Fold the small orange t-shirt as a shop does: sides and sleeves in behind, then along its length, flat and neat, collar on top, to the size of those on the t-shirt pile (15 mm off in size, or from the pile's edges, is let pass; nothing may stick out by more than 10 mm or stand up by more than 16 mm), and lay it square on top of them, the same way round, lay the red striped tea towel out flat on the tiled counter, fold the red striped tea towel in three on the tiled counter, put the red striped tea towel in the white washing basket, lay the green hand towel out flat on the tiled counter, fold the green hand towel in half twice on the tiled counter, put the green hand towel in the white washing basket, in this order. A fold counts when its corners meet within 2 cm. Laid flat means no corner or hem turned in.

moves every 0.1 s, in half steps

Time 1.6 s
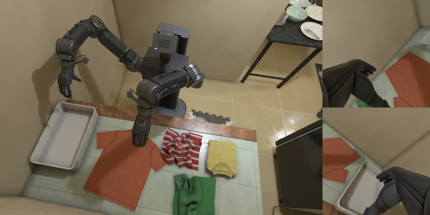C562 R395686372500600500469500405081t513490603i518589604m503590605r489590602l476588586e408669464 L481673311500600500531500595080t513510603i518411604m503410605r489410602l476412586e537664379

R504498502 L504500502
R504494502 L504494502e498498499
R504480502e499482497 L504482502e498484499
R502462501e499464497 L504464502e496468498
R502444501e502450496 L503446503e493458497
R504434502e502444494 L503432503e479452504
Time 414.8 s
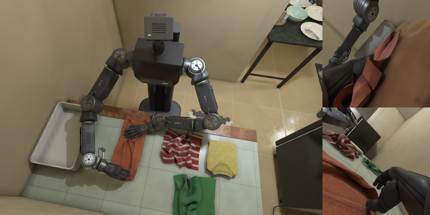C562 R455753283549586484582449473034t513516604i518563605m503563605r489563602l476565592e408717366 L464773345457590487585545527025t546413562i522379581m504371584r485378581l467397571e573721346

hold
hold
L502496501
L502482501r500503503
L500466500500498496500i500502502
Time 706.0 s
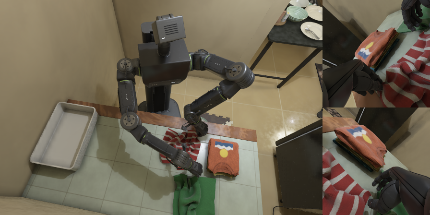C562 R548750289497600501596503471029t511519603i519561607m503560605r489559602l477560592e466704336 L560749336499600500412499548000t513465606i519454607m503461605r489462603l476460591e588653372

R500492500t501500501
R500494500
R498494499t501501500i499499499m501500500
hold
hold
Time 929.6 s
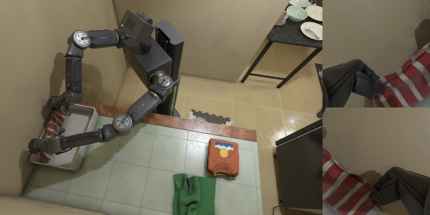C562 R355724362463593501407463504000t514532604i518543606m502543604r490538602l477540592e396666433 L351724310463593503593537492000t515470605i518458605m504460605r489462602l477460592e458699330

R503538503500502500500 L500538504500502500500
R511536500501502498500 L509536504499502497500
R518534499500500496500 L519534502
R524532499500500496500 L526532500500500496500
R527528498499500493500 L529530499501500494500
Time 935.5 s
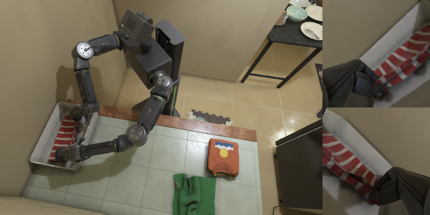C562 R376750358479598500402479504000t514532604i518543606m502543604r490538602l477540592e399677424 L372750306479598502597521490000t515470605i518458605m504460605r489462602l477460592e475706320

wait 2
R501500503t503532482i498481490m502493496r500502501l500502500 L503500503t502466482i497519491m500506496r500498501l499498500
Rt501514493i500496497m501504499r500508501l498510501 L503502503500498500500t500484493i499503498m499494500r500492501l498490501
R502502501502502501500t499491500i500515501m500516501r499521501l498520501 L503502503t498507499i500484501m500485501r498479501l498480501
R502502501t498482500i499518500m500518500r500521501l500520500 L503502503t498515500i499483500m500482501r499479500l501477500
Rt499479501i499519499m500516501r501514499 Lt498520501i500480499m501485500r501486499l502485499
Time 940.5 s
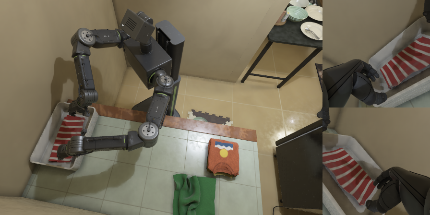C562 R389725355493600500400493495036t513515604i517564605m503564605r490564602l477565592e404661429 L390725303493600499600507500037t513485605i518436606m503436605r489436602l477435592e489690316

hold
hold
B500500502
B500501509
B500502518
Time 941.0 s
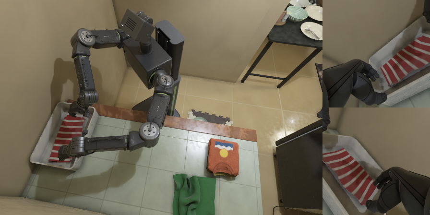C562 R390725353494600499400494493036t513515604i517564605m503564605r490564602l477565592e404661428 L392725301493600499600507501037t513485605i518436606m503436605r489436602l477435592e490690315

B500502527
B499503537
B499504546
B499505553
B499506560
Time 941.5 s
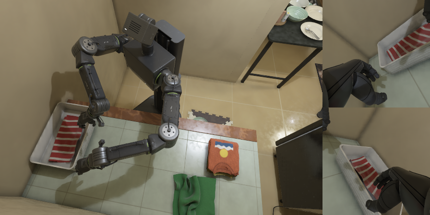C562 R408725336494600499403494477036t513515604i517564605m503564605r490564602l477565592e409661414 L419725285493600498598507518037t513485605i518436606m503436605r489436602l477435592e511690315

B499506566
B499506571
B499507575
R500498504 L500498504500500500500 B499507578
B498507580
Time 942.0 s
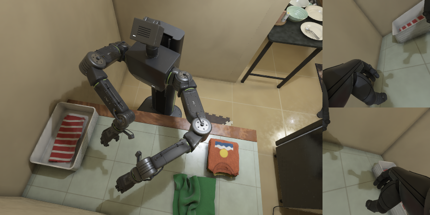C562 R444725314494600497413494451036t513515604i517564605m503564605r490564602l477565592e422661390 L468725268494600497589507544037t513485605i518436606m503436605r489436602l477435592e547690323

B498507581
B499507580
B499507578
L497498503 B499507575
B499506571
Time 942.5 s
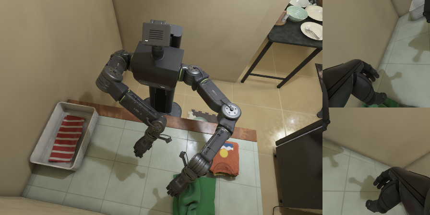C562 R483725304495600496429494430036t513515604i517564605m503564605r490564602l477565592e444661369 L518725266495600495574507567037t513485605i518436606m503436605r489436602l477435592e583690342

B499506566
B499506560
B499505552
B499504544
B499503536
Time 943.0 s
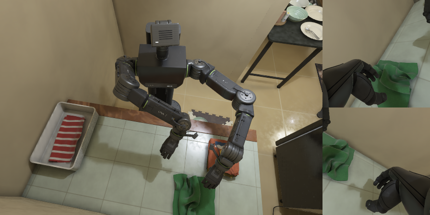C562 R517725304496600495447494415036t513515604i517564605m503564605r490564602l477565592e463661359 L561725275496600494557507582037t513485605i518436606m503436605r489436602l477435592e605690362

B500502527
B500501518
B500501509
hold
hold
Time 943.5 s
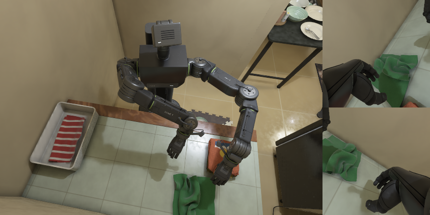C562 R524725304497600494451494413036t513515604i517564605m503564605r490564602l477565592e469661356 L568725277497600494553507584037t513485605i518436606m503436605r489436602l477435592e610690368

R498502495500496500500m500499500 L496502494500496500500t500499500i500501500m500501500
R498506488500490500500t500503500i500499500 L495506487500492500500
R500512480500486500500t500508499i500497500m500498500e490524483 L492510477501488498500
R499516476500484500500t500499500i500499500m500500501e485532478 L491514475501486498500
R498518473500482500500t500497500m500501500e481538474 L492516473503484499500
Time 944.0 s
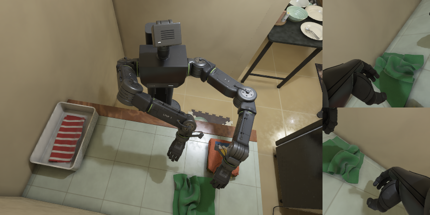C562 R524727301497600495458494409032t513518604i517562605m503563606r490564602l477565592e468663354 L568727273497600495547506588035t513485605i517437606m503437605r489436602l477435592e608690366

R499522471500480500500m500501500e479544473 L490520472503484499500
R500524470498478499500e477548473 L492522473501482498500
R500528470499478497500e479552473 L492524473501482498500
R501530468499476497500e482546477 L492528473501480498500
R501532468500476500500 L493530475501480498500
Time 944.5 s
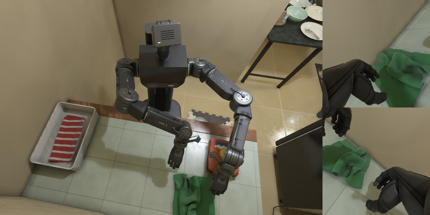C562 R525733294498600494474494404035t513515604i517563605m503563605r490564602l477565592e463672349 L566733267498600496535504594035t513485605i517437606m503437605r489436602l477435592e602691361

R501534468500476500500 L492532477503482499500
R501536468498476499500 L493536480503484499500
R500538470499478497500 L493536482503484499500
R500538470498478499500 L494538484501486498500
R499542471500480500500 L493540486501488498500
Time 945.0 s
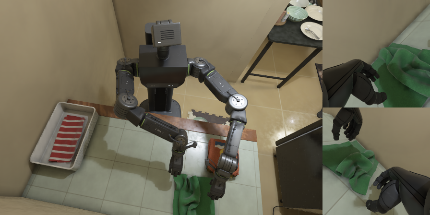C562 R525741286499600494490494401035t513515604i517563605m503563605r490564602l477565592e461679346 L565741262499600498524502597035t513485605i517437606m503437605r489436602l477435592e597694357

R501542472498480499500 L497542488501488498500
R500542474498482499500 L496542489503488499500
R499542476498482499500 L497542492503490499500
R501538478501484498500 L496538494501492498500
R501534483501486498500 L497534497500492500500
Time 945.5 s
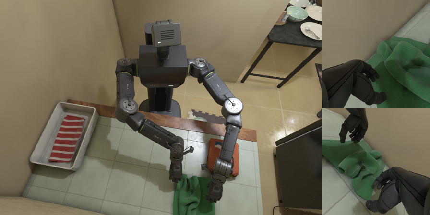C562 R526750281500600495503495400035t513515604i517563605m503563605r490564602l477565592e461687345 L565750260500600500517500599035t513485605i517437606m503437605r489436602l477435592e592698354

R500522489 L496522500
R499510497498496499500
R497502501
L498498504
hold
hold
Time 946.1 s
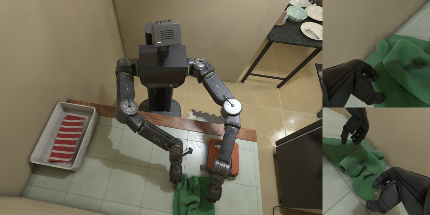C562 R526753280500600494506494400035t513515604i517563605m503563605r490564602l477565592e461689344 L565752260500600500515500599035t513485605i517437606m503437605r489436602l477435592e592699354

R498500504 L497500503
R498504504 L498504504
R498508506 L498506504
R498510506 L499508502
R498510506e506502501 L499510502501500498500
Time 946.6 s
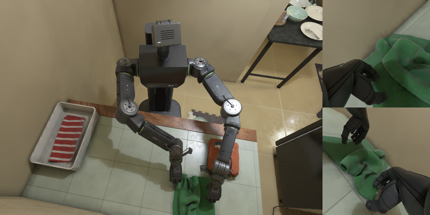C562 R526754280500600494506494400035t513515604i517563605m503563605r490564602l477565592e461690344 L565754259500600500515500599035t513485605i517437606m503437605r489436602l477435592e592700354

R498512504 L498512504
R498512504 L498512504
R498512504 L498512504
R498512504 L499512502
R498512504 L498512504
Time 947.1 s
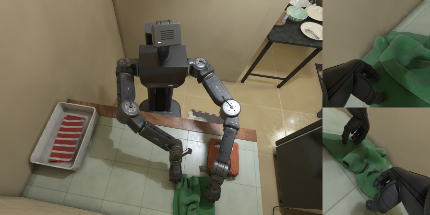C562 R526757280500600494506494400035t513515604i517563605m503563605r490564602l477565592e462691344 L565756259500600500515500599035t513485605i517437606m503437605r489436602l477435592e591701354

R499512502 L498510504
R497510501 L498510504
R497508503 L498508504
Le493500497
R499498502 L498498504
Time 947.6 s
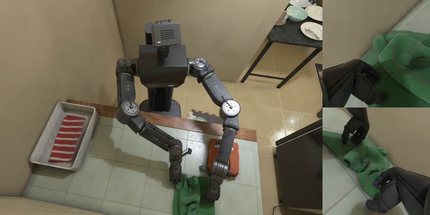C562 R526758280500600494506494400035t513516604i517563605m503564605r490564602l477565592e462692344 L565758260500600500515500599035t513484605i517437606m503437605r489436602l477435592e591702353

Rt500500501i500500501 L499498502
Rm500499500
hold
Lm501500500
Ri501501500
Li500500499
R498502504 L498500504t500500499
L498502504
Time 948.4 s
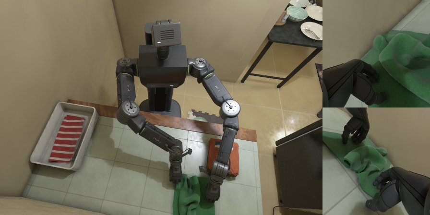C562 R526758280500600494506494400034t513516605i518563606m503563605r490564602l477565592e462692344 L565758259500600500515500599035t513484604i518437605m504437605r489436602l477435592e591701353

R498504504
Rt500499499 L498502504i500500501m499499500
L499504502
Lt499501501
Ri499500499
hold
Rt500500501
Rm501500500
hold
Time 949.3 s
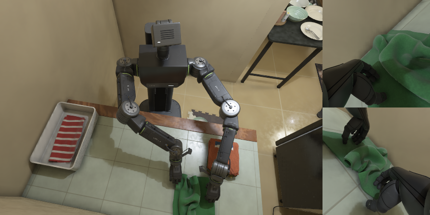C562 R526758281501600494506494400035t513516605i517564605m504563605r490564602l477565592e462692344 L565758259500600500515500599035t513485605i518437606m503437605r489436602l477435592e590702353

hold
Rt500499500i500500501m500501501
R498504499t500505500i500497501m499496501r500495500l500494500
R499504497i500496500m499495500
R498504495i500495500m500494500r500495500l500495500
R499504493t500505500i501495500m500494500r500495500l500495500
R499504493t500506500i501495500m500495500r500495500l500495500
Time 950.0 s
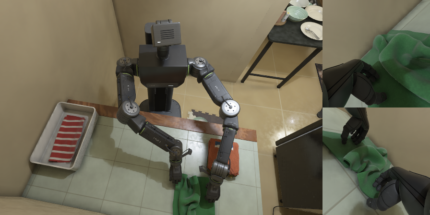C562 R526758280501600494506494400025t513520605i517558605m503557606r490557602l477558592e463692344 L565758260500600500515500599035t513484605i518437606m503437605r489436602l477435592e590702353

R501504494t500506500i500495500m500494500r500495500l500495500
R500504496t500506500i500495500m500495500r500495500l500495500 Li500499500m501500501
R500504496t500506500i500495500m500495500r500495500l500495500
R501504494t500507500i500494500m500495500r500495500l500495500
R501504494t500508499i500494500m500494500r500495500l500495500
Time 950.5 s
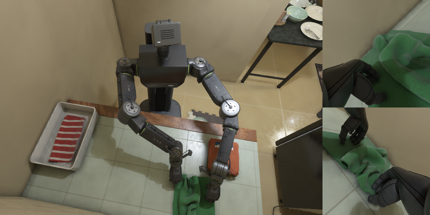C562 R526758278500600494506494400013t513526605i518552606m503551606r490550602l476551592e464693344 L565758260500600500515500599035t513485605i518437605m504437606r489436602l477435592e590702353

R500506496t499509499i500494500m500494500r500495500l500495500
R499504497t499508499i500494500m500494500r500494500l501495500
Rt500507500i500493500m500494500r500494500l501495500 L498504504m500499500
R499506502t500508499i500492498m500499499r500494500l500495500
Rt500507498i500495499m500497499l500496500 Lm499499500
